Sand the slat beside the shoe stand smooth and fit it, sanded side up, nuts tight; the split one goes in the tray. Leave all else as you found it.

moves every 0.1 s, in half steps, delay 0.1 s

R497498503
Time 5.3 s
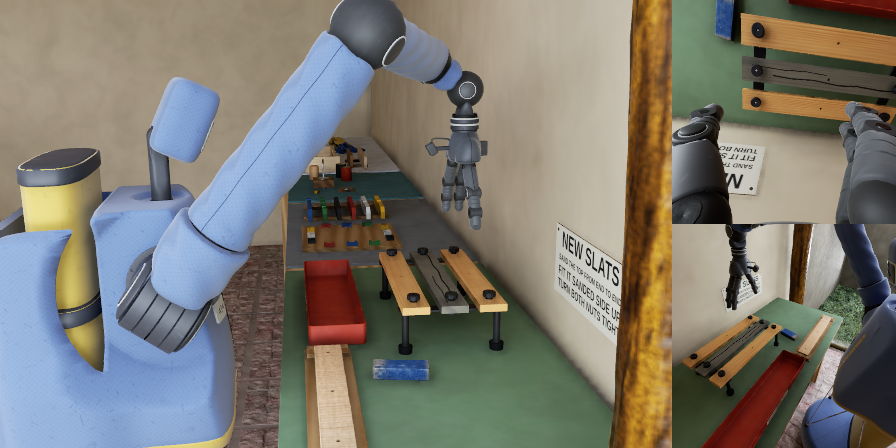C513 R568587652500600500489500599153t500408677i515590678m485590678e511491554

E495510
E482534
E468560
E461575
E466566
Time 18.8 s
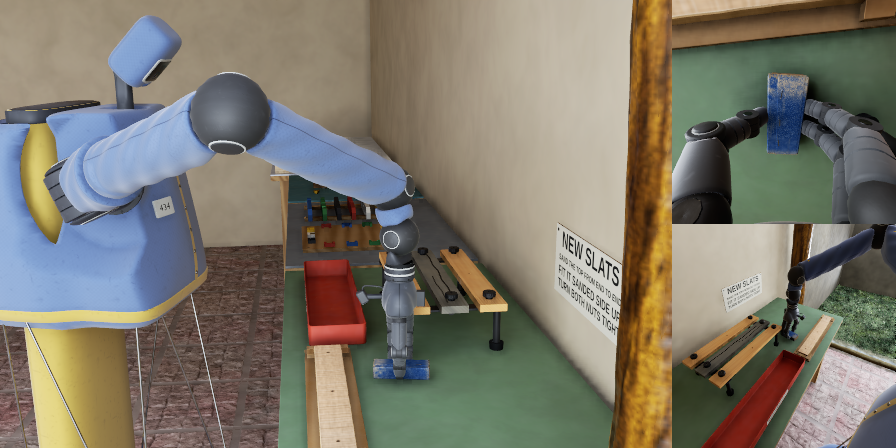C513 R528654602500600499510501599040t500470676i515533678m485532678e458519535

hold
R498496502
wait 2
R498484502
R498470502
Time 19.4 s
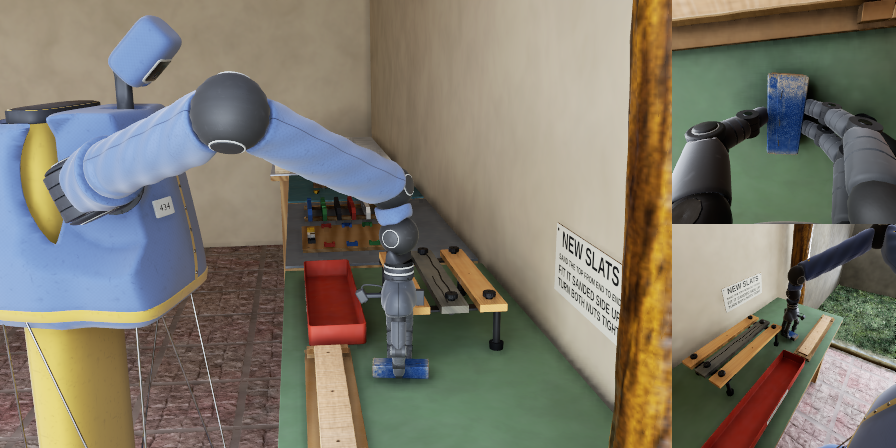C513 R527653603500600499510501599040t500470676i515533678m485532678e458519535

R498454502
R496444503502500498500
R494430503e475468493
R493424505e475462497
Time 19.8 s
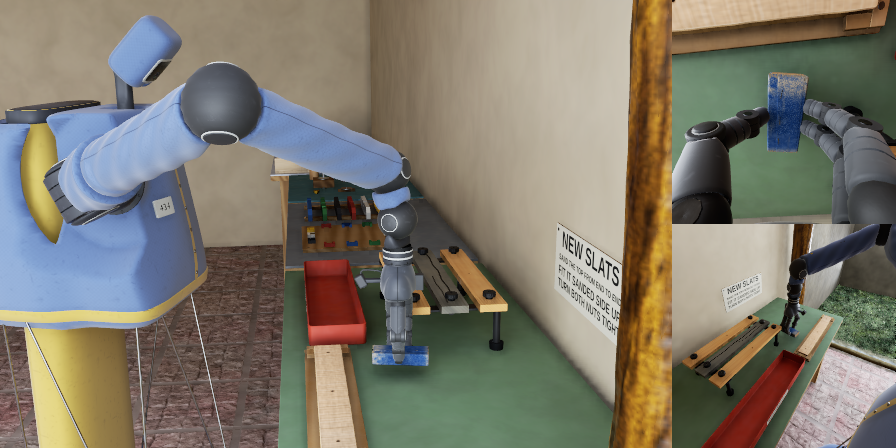C513 R527644603501600500510500599040t500470676i515533678m485532678e455516534

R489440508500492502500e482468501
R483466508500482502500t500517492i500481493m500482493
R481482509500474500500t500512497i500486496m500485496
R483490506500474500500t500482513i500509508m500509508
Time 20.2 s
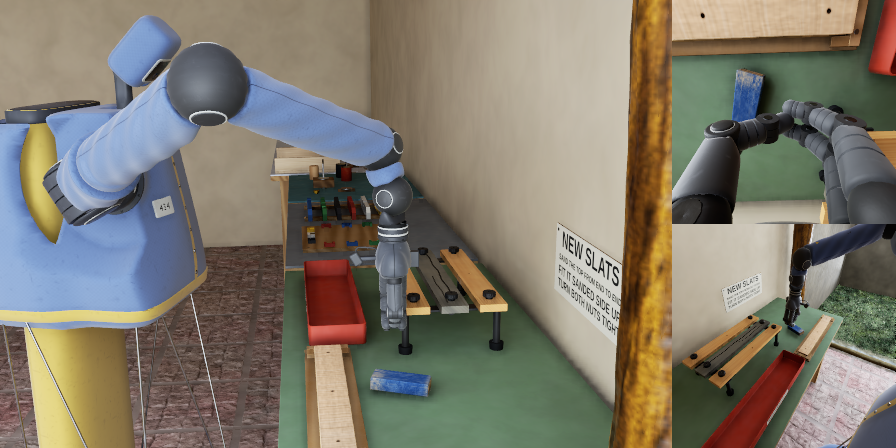C513 R525633604501600500502500600000t500501664i515507671m485507671e451508534

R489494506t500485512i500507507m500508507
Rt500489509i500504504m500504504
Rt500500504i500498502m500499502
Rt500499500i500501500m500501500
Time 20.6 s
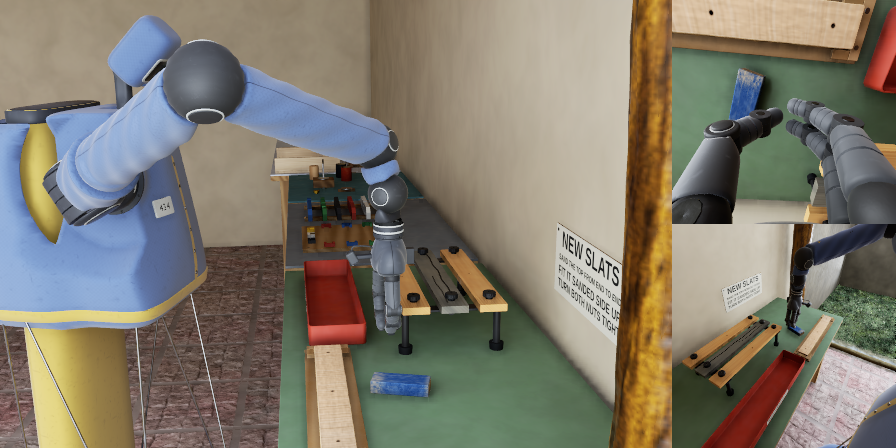C513 R523633604500600500492500600004t500487677i515513678m485513678e450508534

R499498496500514500500t500488500i500510500m500510500
R500502488498532500500t500478500i500519500m500519500
R502504484498542500500t500473500i500526500m500525500
R502504484500546500500t500472500i500528500m500528500
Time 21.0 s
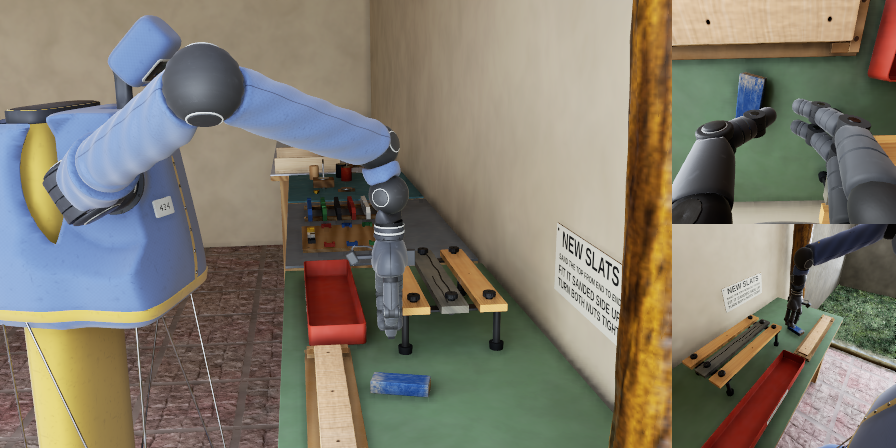C513 R523633602500600500507500600028t500474677i515524678m485524678e449509533

R502504484500546500500t500472500i500529500m500529500e494514489
R501504482500546500500t500472500i500528500m500529500e494512489
R502502484500546500500t500473500i500528500m500528500e494514489
R501502482500546500500
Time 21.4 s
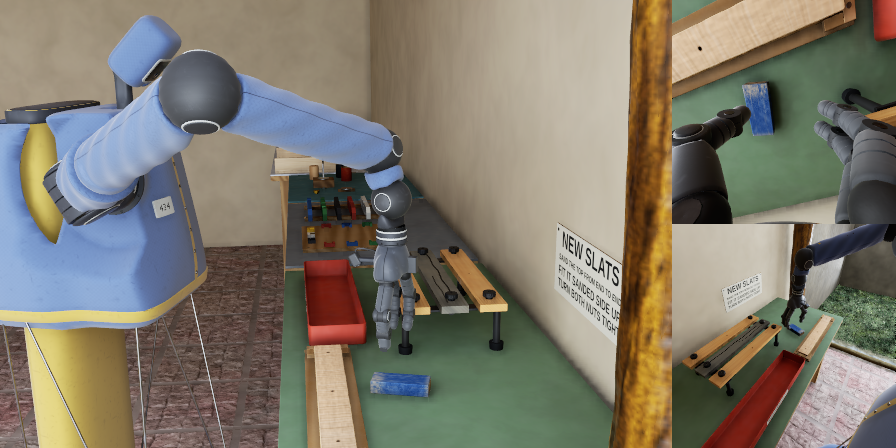C513 R524635599500600500539500592096t500440677i515558679m485558679e448511531

R501504482500546500500t500490499
R504504483500546500500
R504504483500546500500
R502502484500546500500e495512491
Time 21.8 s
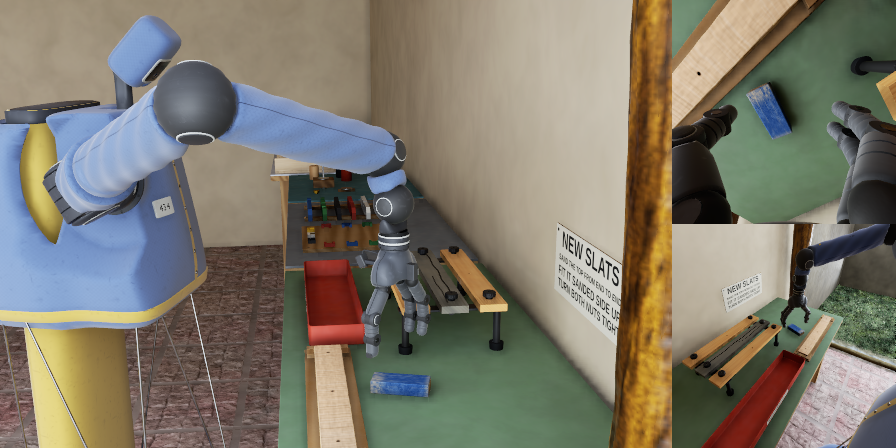C513 R525636594500600500567500574123t500427677i515572678m485572678e447515528

R502502484498546500500
R502504484498546500500
R502506486500546500500
R502508486500546500500
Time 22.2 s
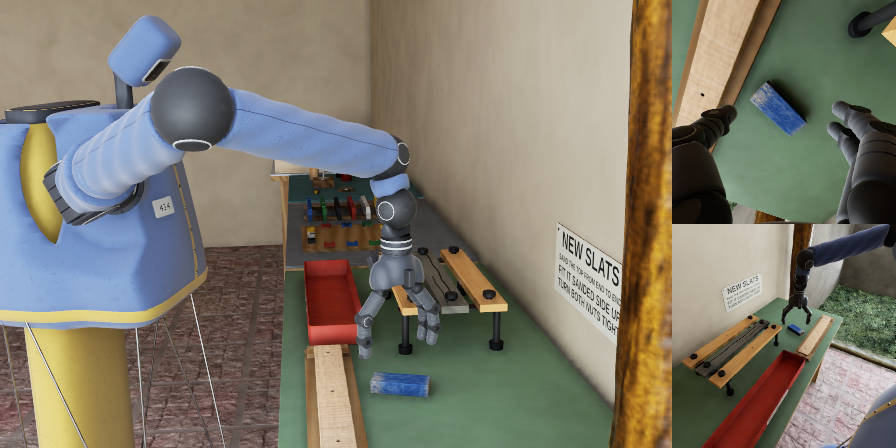C513 R526637590500600500588500547124t500426676i515572678m485572678e446517526

R501510490500546500500e499518492
R501512492500546500500e501518494
R499512496500546500500e501518494
R499514496500544500500e501520492
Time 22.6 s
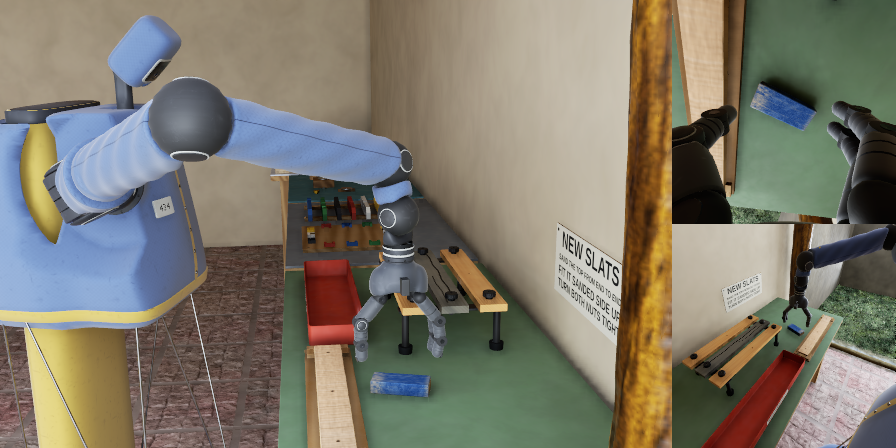C513 R526640588500600500599500516124t500426676i515572678m485572678e445520524

R500516498500544500500
R498518500500544500500
R498512502500532500500
R498504502
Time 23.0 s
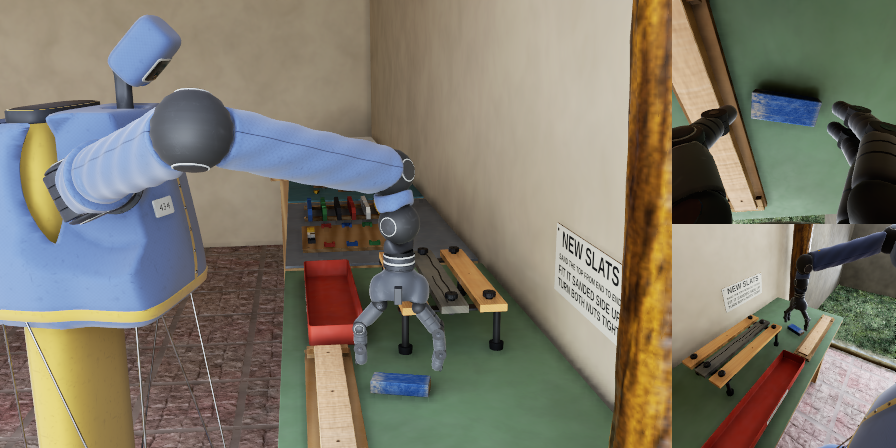C513 R526644587499600500599501484124t500426676i515572678m485572678e446524523

hold
hold
R498498502
R500502500498502498500
R504506497498504498500
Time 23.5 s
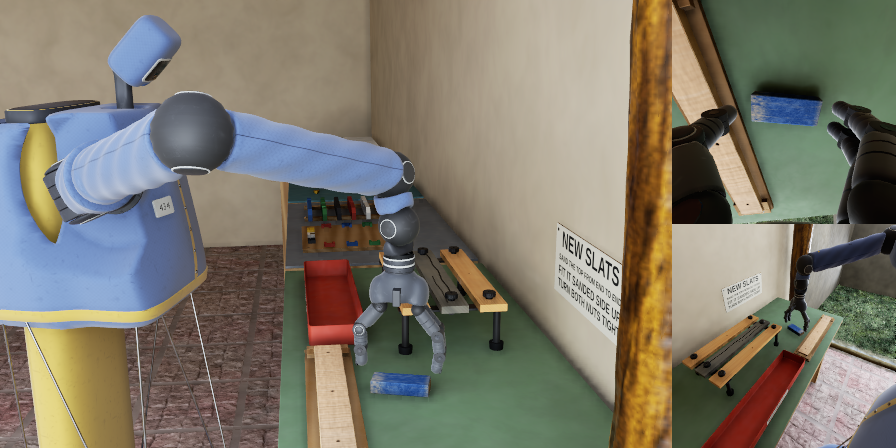C513 R526645587500600500598500481124t500426676i515572678m485572678e446525523

R504506497500504500500
R504506497500504500500
R502506498
R500508500
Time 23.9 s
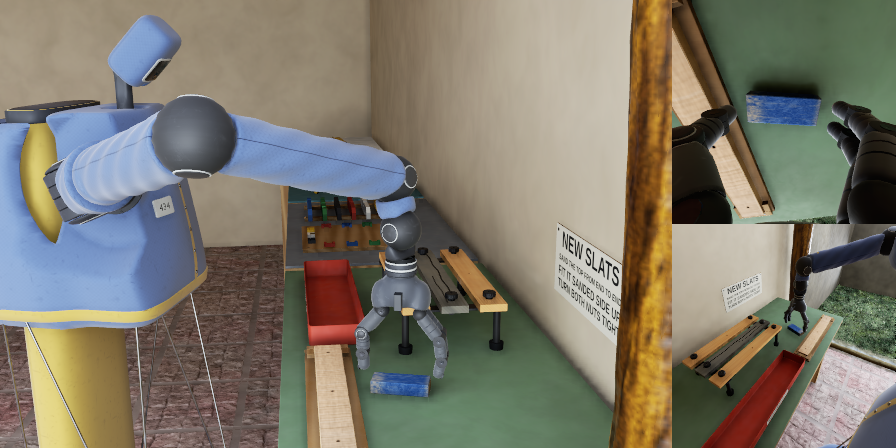C513 R527647586500600500598500478124t500426676i515572678m485572678e447526523

R498508502
R498510502
R498510502
R498510502e505504503
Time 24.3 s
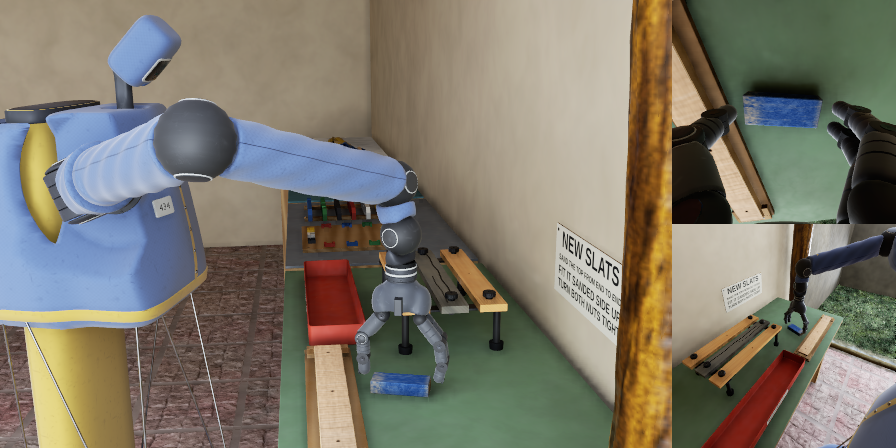C513 R527649586500600500598500478124t500426676i515572678m485572678e447528523

R499508504
R499508504
R498508502
R498510500
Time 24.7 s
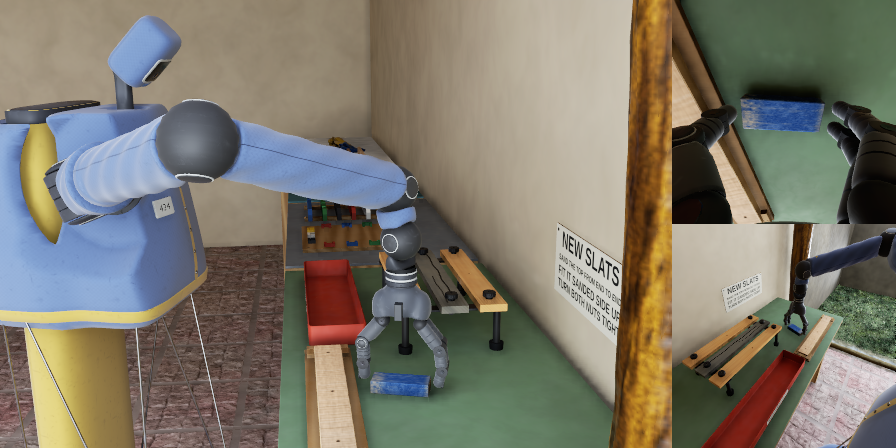C513 R527651586500600500598500478124t500426676i515572678m485572678e448528523

R498510502
R498508502
hold
R498498502
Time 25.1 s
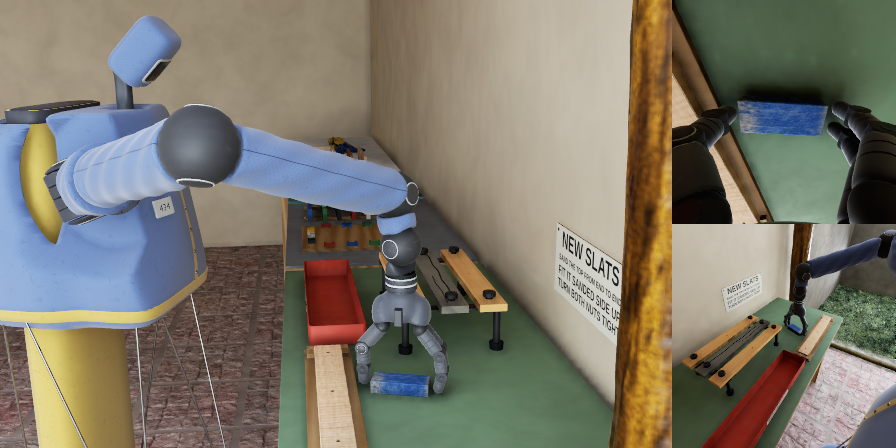C513 R527654586500600500598500478124t500426676i515572678m485572678e448530523

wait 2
R500498502t500508500i500496500m500496500
hold
Rt500506500m500496500
Rt500497500i500496500m500496500
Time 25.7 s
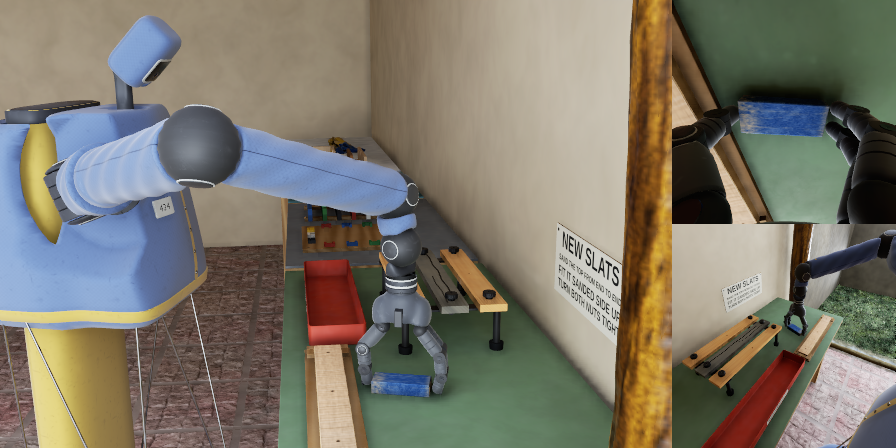C513 R527654586500600500598500478115t500432676i515569678m485569678e448530523

Ri500496500m500496500
Ri500496500m500496500
Ri500496500m500496500
Ri500496500m500495500
Ri500496500
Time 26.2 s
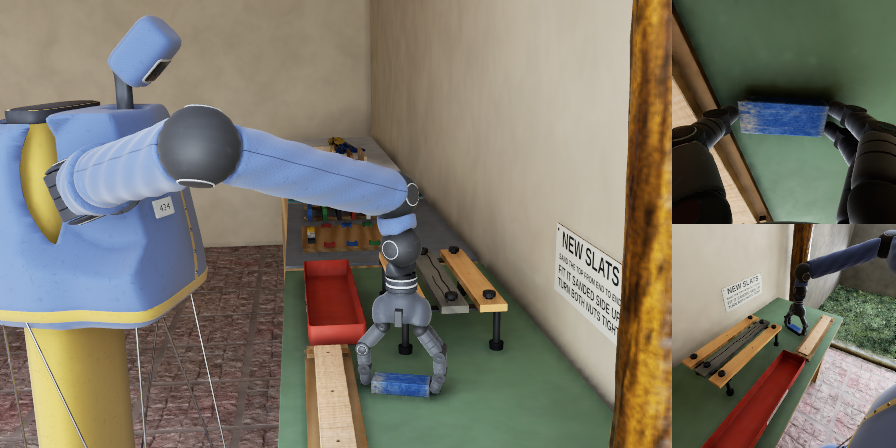C513 R527654586500600500598500478114t500429676i515565678m485565678e448530523

Ri500495500m500495500
Ri500495500m500495500
Ri500495500m500495500
Rt500508501i500498500m500498500
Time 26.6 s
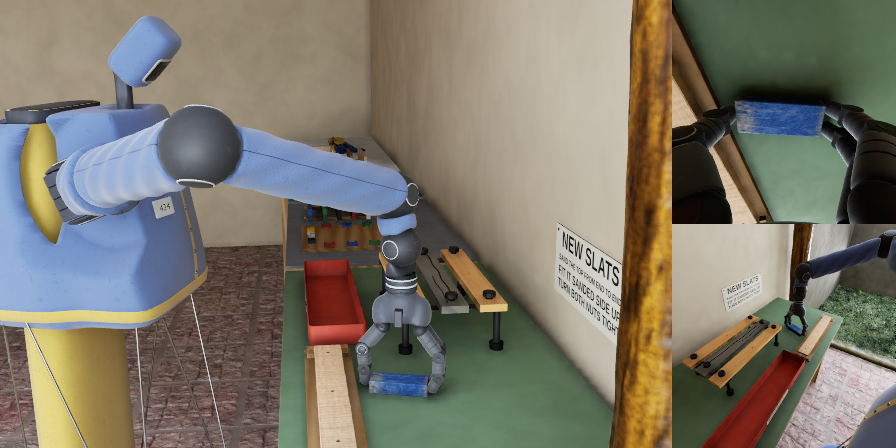C513 R527654586500600500598500478110t500428676i515560678m485560678e448530523

Rt500518501i500492500m500492500
Rt500527501i500486500m500485500
R498496502t500527500i500482500m500482500
Rt500527499i500479499m500479499
hold
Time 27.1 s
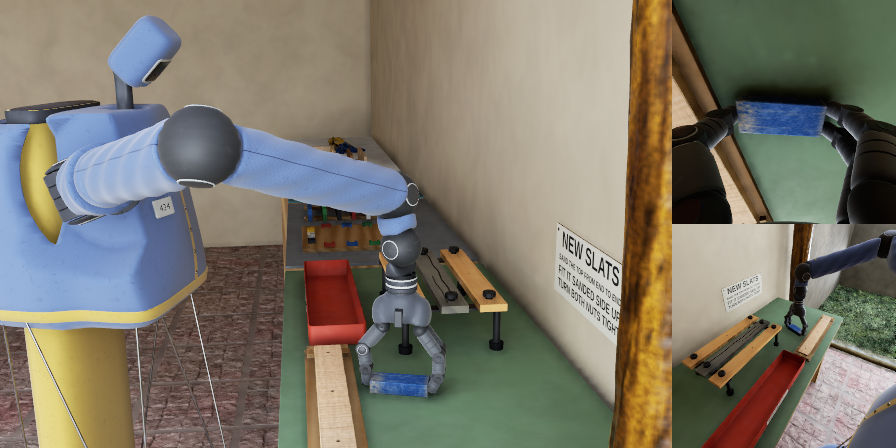C513 R527654586500600500598500478106t500432676i515561678m485560678e448530523

hold
R498488502
R498480502
R498470502
R498466502502500500500
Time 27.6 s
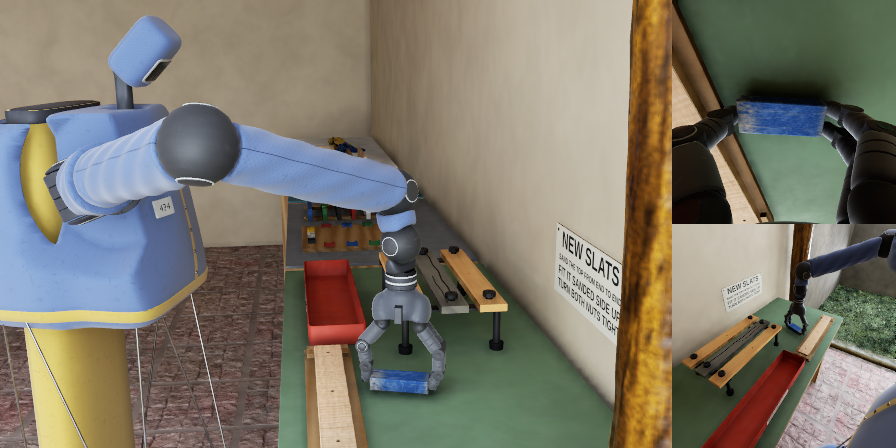C513 R527652586500600500598500478106t500432676i515561678m485560678e448529523

R500466500508500499500
R504470499518500495500
R506476497527500494500e445522457
R507480495533500493500e436534450
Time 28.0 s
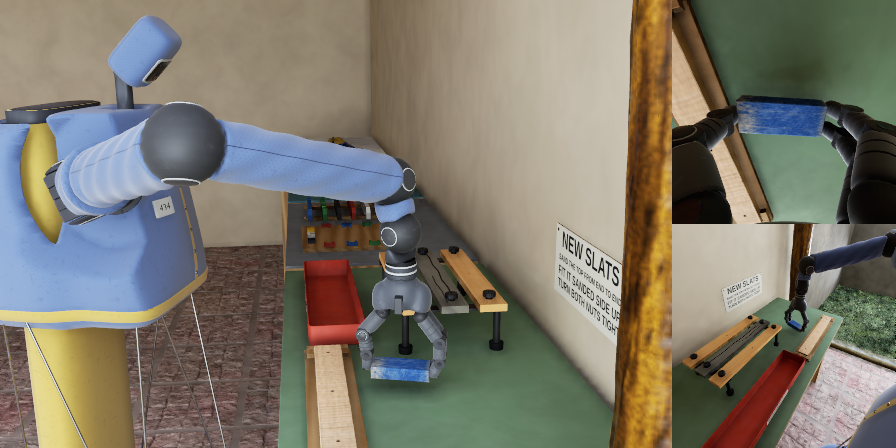C513 R528646586502600508598500478106t500432676i515561678m485560678e443529520

R507484495537500493500e434544451
R509488495539500490500e433548453
R509490495539498490500
R509494495541498490500
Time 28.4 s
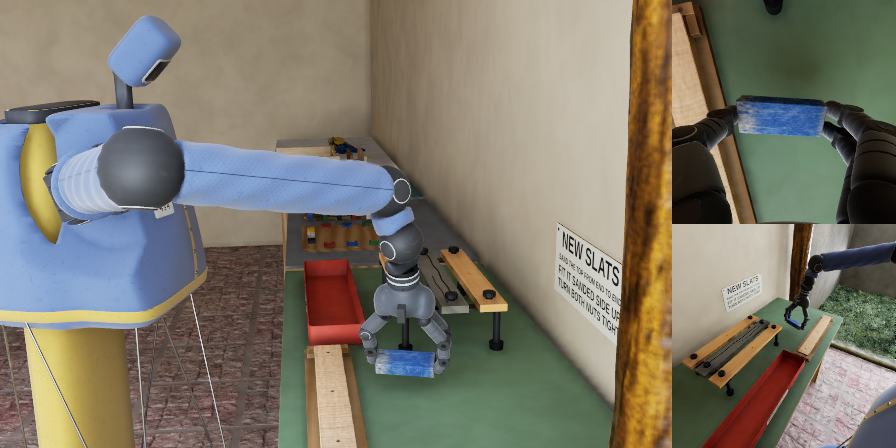C513 R530643585507594533598500479106t500432676i515561678m485560678e430535510

R507498495541500490500
R509500495541500490500
R510502497539500492500
R510502497539498492500
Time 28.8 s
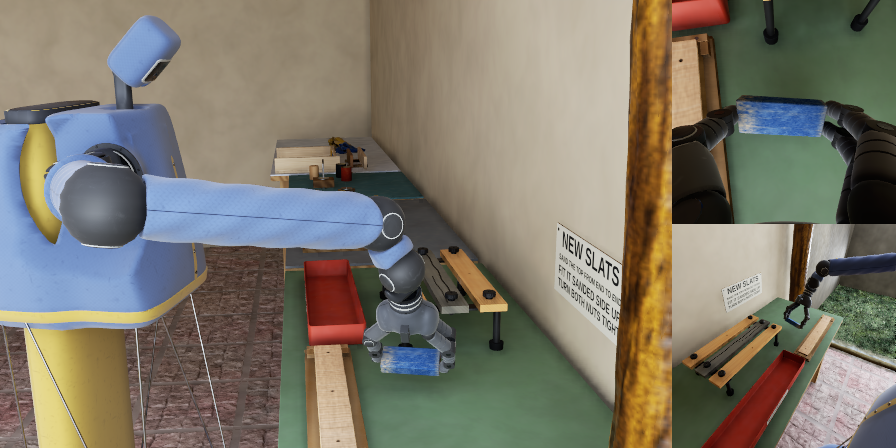C513 R533643585512581558598500480106t500432676i515560678m485560678e419546503

R510504499541498490500e469554484
R510506497541500490500
R508508497541500492500
R508508497541500492500
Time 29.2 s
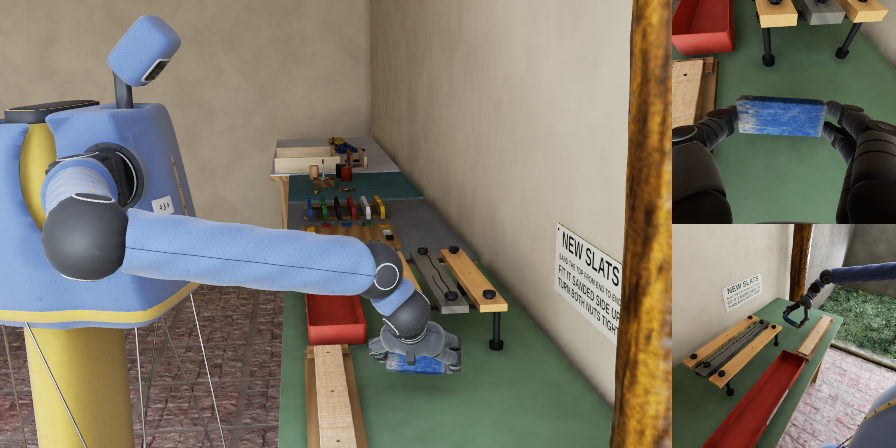C513 R535644585515561578598500481106t500432676i515561678m485560678e413557500

R510508499541500490500
R510508499539500490500
R508508499537500493500
R506506499531500494500
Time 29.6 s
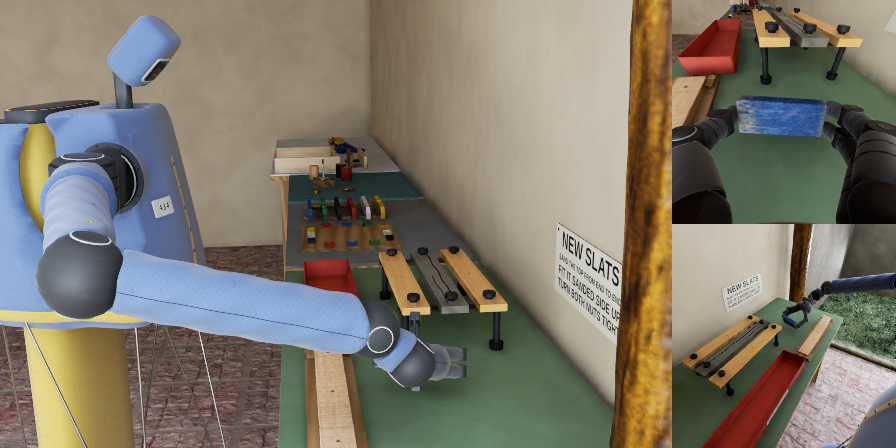C513 R537645584517536592598500482106t500432676i515561678m485560678e410570499

R502504502520500497500
hold
hold
R499498504502502498500
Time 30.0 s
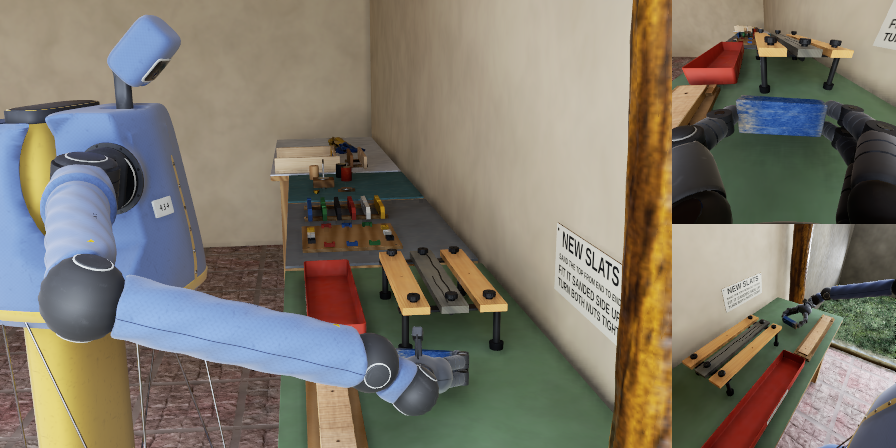C513 R538646584518525595598500482106t500432676i515561678m485560678e410578499

R498498502
hold
hold
R498500502
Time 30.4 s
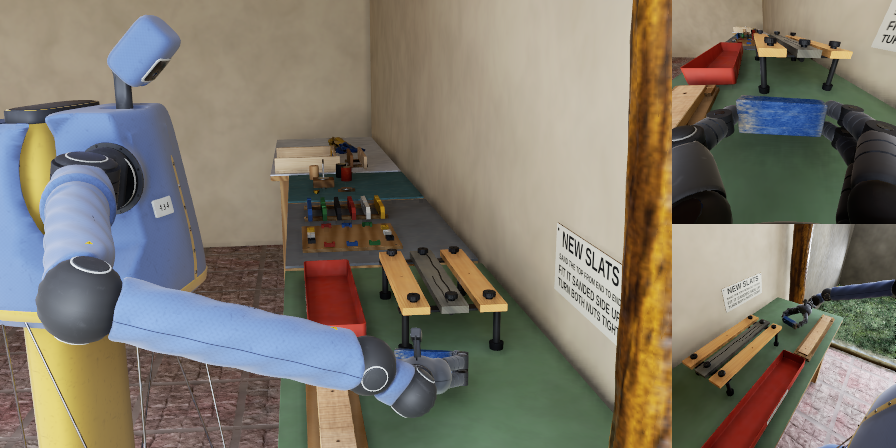C513 R538646584519524595598500481106t500432676i515561678m485560678e409579499

R498506502
R498508502
R498508502e508498503
R498508502e508496503
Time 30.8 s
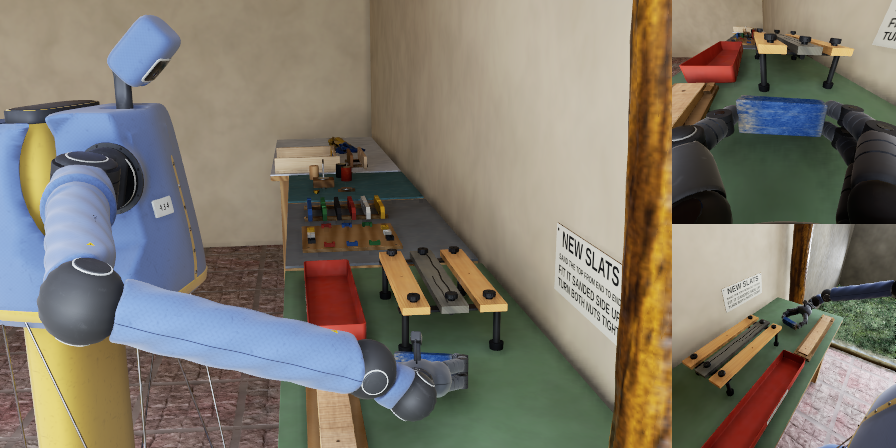C513 R538648584519524595598500481106t500432676i515561678m485560678e409580499

R498508502e508502503
R498510502e507510503
R498510502e507510503
R498510502e507510503
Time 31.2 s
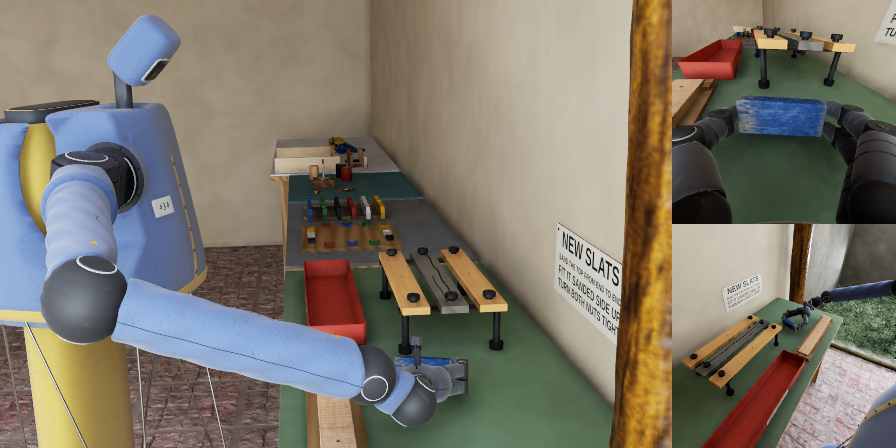C513 R538651584519524595598500481106t500432676i515561678m485560678e410579500

R498508502e507508503
R500508502e508510503
R500508502e508510503
R498508502e505508503
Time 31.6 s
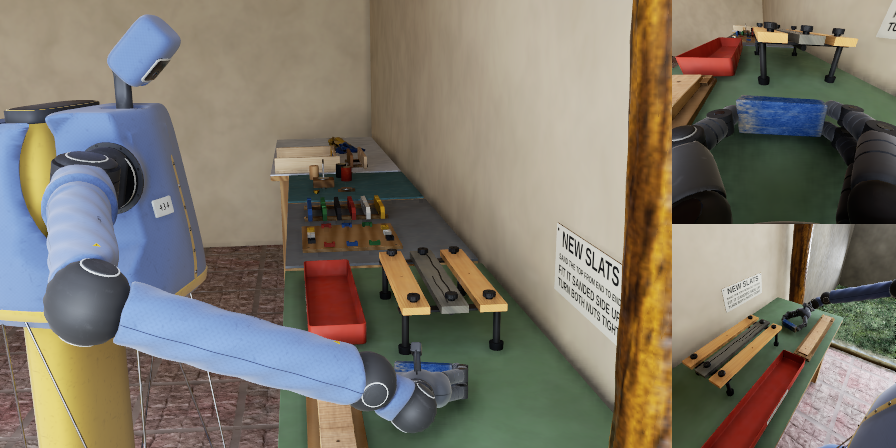C513 R538653584518524595598500481106t500432676i515561678m485560678e411580500

R498496502e502502502
R498496502e502504502
hold
hold
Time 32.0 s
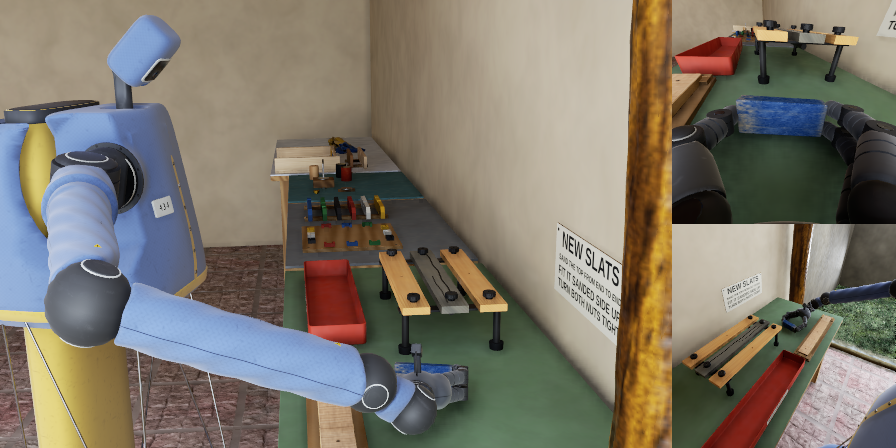C513 R538654584518524595598500481106t500432676i515560678m485560678e411581500

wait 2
Rt500525500i500480499m500480499
R498496502t500512501i500490500m500490500
Rt500499500i500500501m500501500
Rt500498500i500502500m500502500
Rt500498500i500503500m500503500
R498496502t500497500i500503500m500503500
R498494502t500493500i500509500m500509500
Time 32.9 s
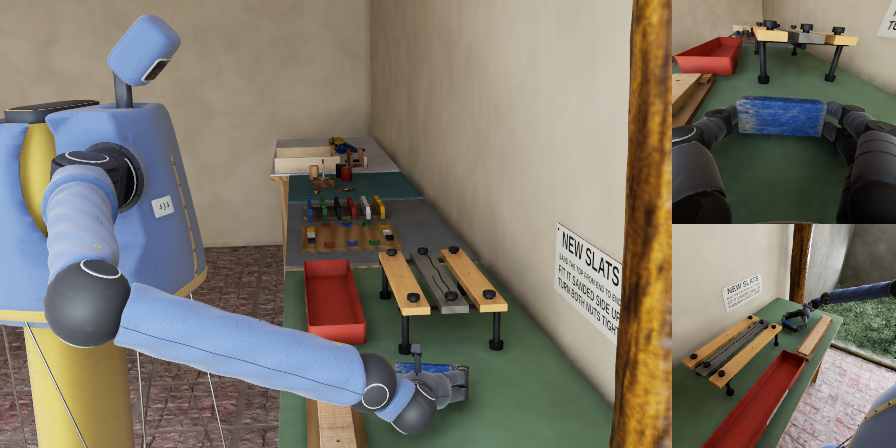C513 R538653584519524595598500481111t500429676i515563678m485563678e411581500

R498488498498498500500t500495500i500509500m500509500
R497480494t500498500
R496470488494498501500
R496462486486498504500t500501500
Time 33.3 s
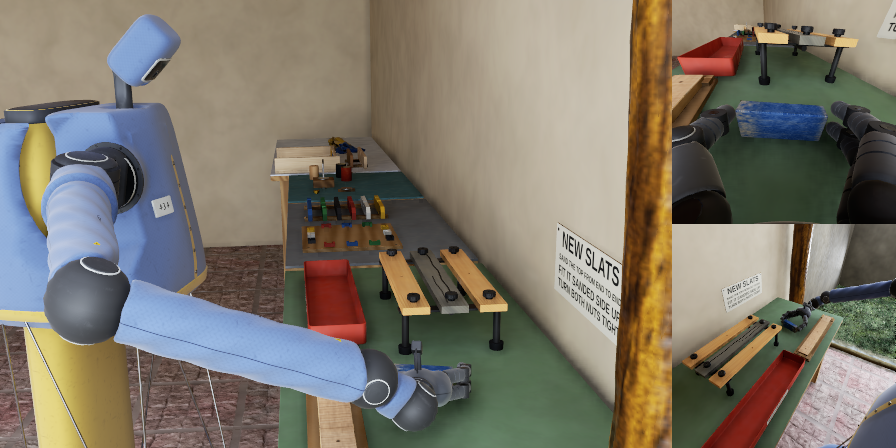C513 R538652583518525595598500482125t500424676i515571678m485571678e411579500

R498452486479500505500t500501500
R497450492470496504500e512436500
R500456498466482503500e551432517
R503462506464464503500t500502501i500499500m500498500e604426538
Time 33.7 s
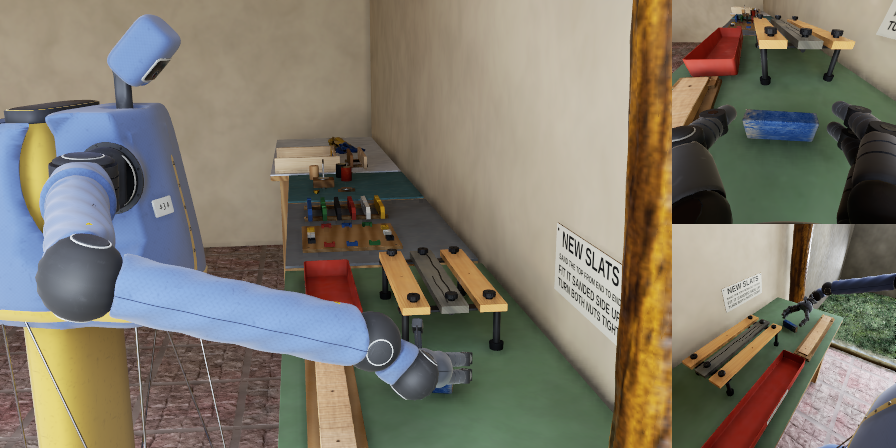C513 R537644580516537591598500482124t500426676i515572678m485572678e410569499

R507470509464454501500t500511501i500491500m500490500e636420560
R506476511462450499500t500512500i500489500m500488500e646410574
R504480514461448497500i500489500m500488500
R502482516460446492500t500506500i500489500m500488500
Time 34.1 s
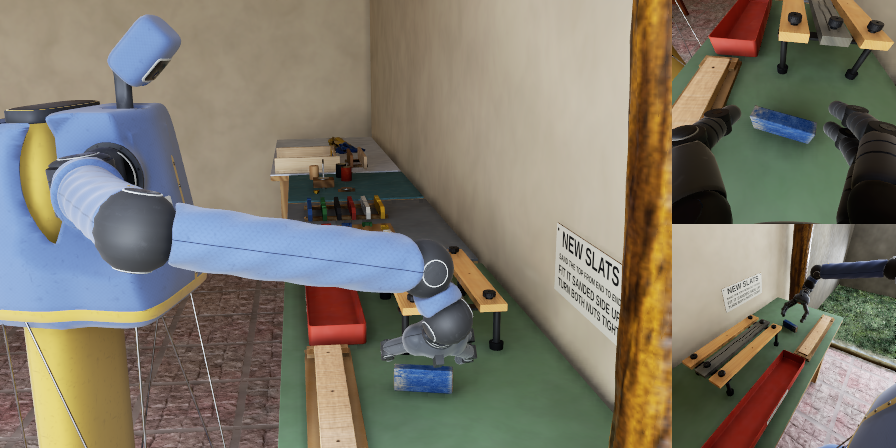C513 R538639580493559581600499510109t500434677i515566678m485565678e431554508

R502484516458442488500t500504500i500488500m500488500
R500490514455438482500t500505500i500488500m500488500
R500494514456434478500t500507500i500488500m500489500
R498498512458434472500t500508500i500495500m500495500
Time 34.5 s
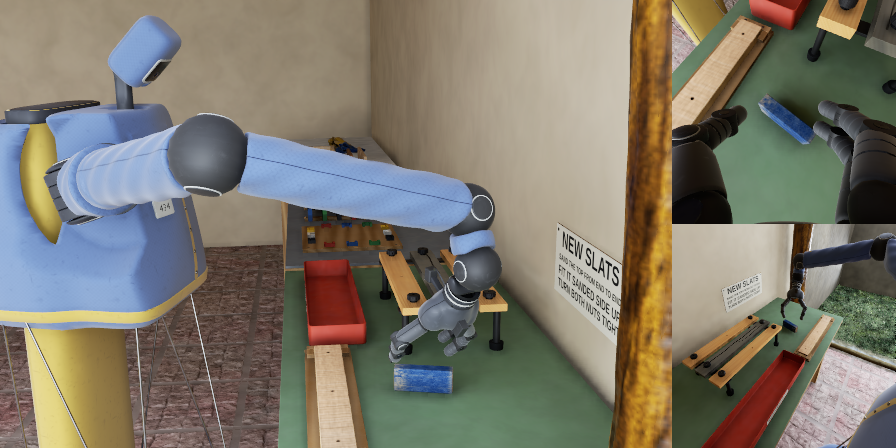C513 R538637582472579554588498548089t500440677i515552678m485551678e453530527

R496500513461434467500t500509500i500495500m500496500
R494500515466434462500t500510500i500497500
R494500513472434460500t500502500i500495500m500496500
R496500513478440461500t500501500i500499500m500499500e471480484
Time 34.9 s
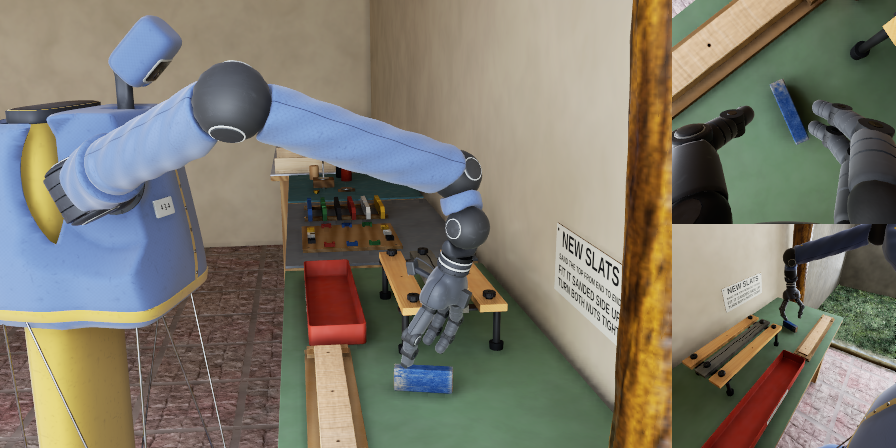C513 R537638582475595518557499582072t500450677i515545678m485545678e458514538

R495500509485450464500t500503500i500498500m500498500e465506465
R495502507490464473500t500512499i500493499m500493499e469514466
R497500505495478482500t500503500i500500499m500501500
R499498504499490492500i500502500m500502500
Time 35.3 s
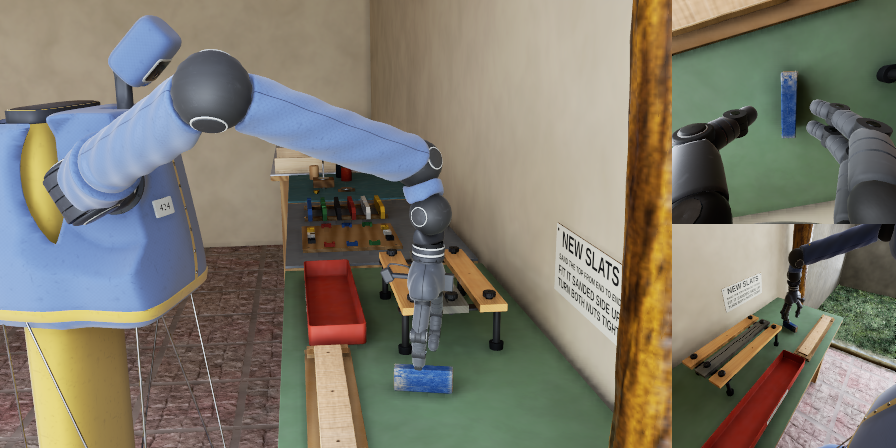C513 R537638584497600501523500597065t500455677i515542678m485542678e452511533

R499496504499496496500
hold
hold
hold
